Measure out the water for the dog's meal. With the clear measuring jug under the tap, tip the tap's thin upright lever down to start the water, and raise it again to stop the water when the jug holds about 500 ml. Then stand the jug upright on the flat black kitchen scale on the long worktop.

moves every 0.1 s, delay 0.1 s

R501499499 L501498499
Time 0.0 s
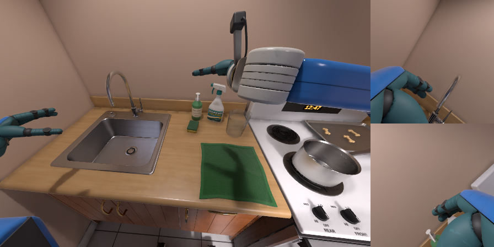C539 R519529350436528572576511564096t515488623i521606624m504606625e610529290 L398558325569523569568510428096t515512623i521394624m504394625e388610216

B499497496
B498491484
L503498498 B495482468
B492474454
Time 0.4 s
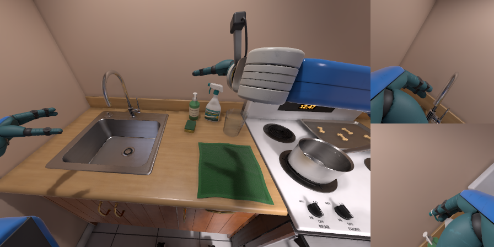C539 R520529350436529572576510564096t515488623i521606624m504606625e611529291 L399559325569523569568509428096t515512623i521394624m504394625e390610215

B490467443
B489462435
R507498497 B488460431
B487461430
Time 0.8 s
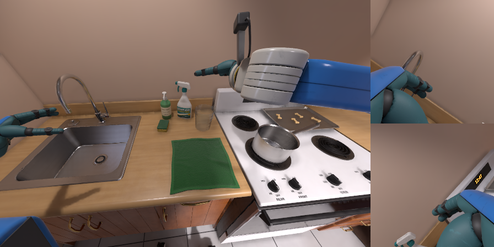C539 R521529349436528572576511564096t515488623i521606624m504606625e608529292 L400558325569523568568510428096t515512623i521394624m504394625e387610214

B488463433
B489467440
B491473451
B494481465
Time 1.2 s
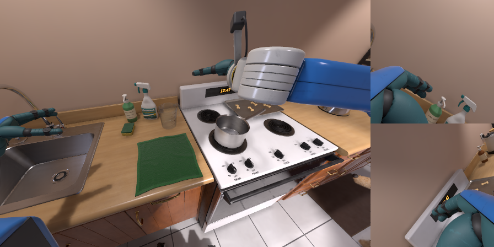C539 R519529349436528572576511564096t515488623i521606624m504606625e606529293 L398557325569524569568510428096t515512623i521394624m504394625e385610215

B498490481
B500494492
B502487494
B505473488
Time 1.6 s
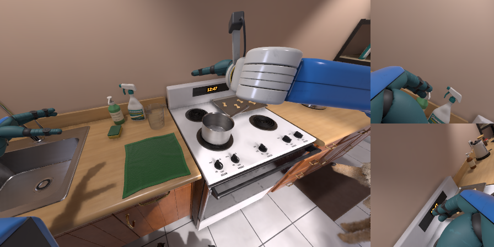C539 R518529350436528571576511564096t515488623i521606624m504606625e608529291 L398558325569523569569510428096t515512623i521394624m504394625e387610216

B508458481
B509447476
B509441473
B509440471
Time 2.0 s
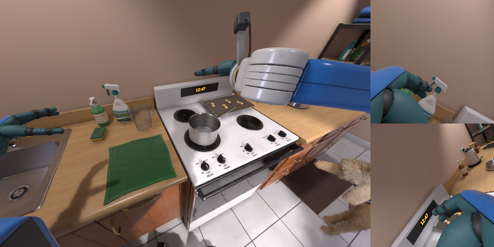C539 R522529350437529572577511564096t515488623i521606624m504606625e615529288 L401558325569523568568510428096t515512623i521394624m504394625e391610216

B509444472
B508452476
B506462481
B504476487
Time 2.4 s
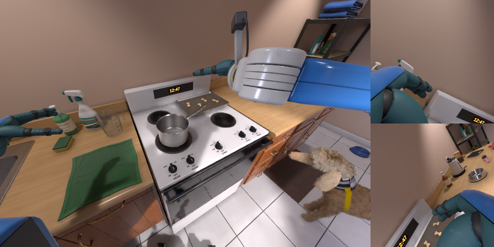C539 R519529349436528571576511564096t515488623i521606624m504606625e604529290 L398557325569524569568511428096t515512623i521394624m504394625e383610215

B502489494
hold
hold
hold
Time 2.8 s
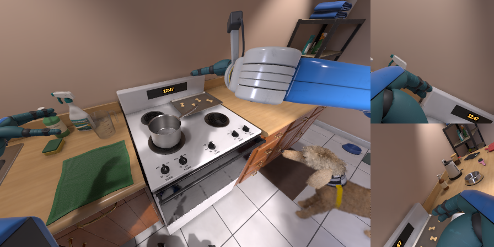C539 R518529350436528571576511564096t515488623i521606624m504606625e607528291 L397558325569523569569510428096t515512623i521394624m504394625e387610216

hold
hold
R505499499 L505497499 B500500500
Lt500503499i500496498m500499499
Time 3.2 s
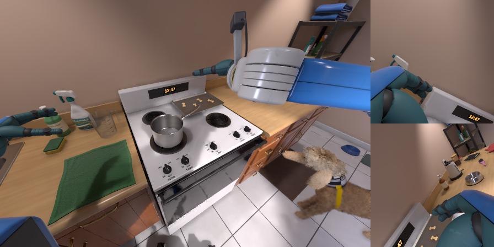C539 R519529350436528572576511564096t515488623i521606624m504606625e610529290 L398558325569523569568510428096t515512623i521394624m504394625e388610216

Lt499510495i500488494m500492496
Lt499517490i500479487m500484490
Lt501519486i500478484m500483488
Lt502515488m500484488
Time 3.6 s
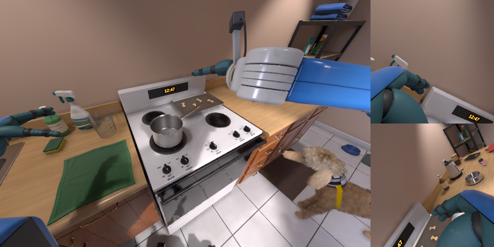C539 R519528350436528572576511564096t515488623i521606624m504606625e610529290 L398558325569523569568510428096t514525616i521381618m504383619e389610216

Lt501508493m500490492
Lt498503496i500497496
Lt499501498m500498498
L501499499t500497503i500506505m500505505
